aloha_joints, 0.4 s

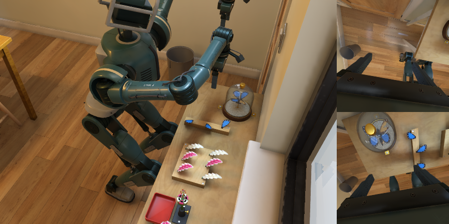R joints 107 4 -83 82 -74 100 -99, 412 57 198, 0 0 -100, 0 -100 0, 110. L joints 0 120 14 102 123 -96 17, 357 421 248, 0 0 -100, 0 -100 0, 110. Torso joints 258. Base. Camera 570 -1022 1084, -23 66 -72, 94 34 0
[0.005, 2.099, 0.244, 1.779, 2.142, -1.676, 0.304, 1.00, 1.867, 0.067, -1.441, 1.433, -1.294, 1.753, -1.731, 1.00, 0.258, 0.000, 0.000, 0.000]

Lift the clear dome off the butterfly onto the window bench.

[0.005, 2.099, 0.244, 1.779, 2.142, -1.676, 0.304, 1.00, 1.899, -0.017, -1.478, 1.221, -1.426, 1.713, -1.892, 0.58, 0.258, 0.000, 0.000, 0.000]
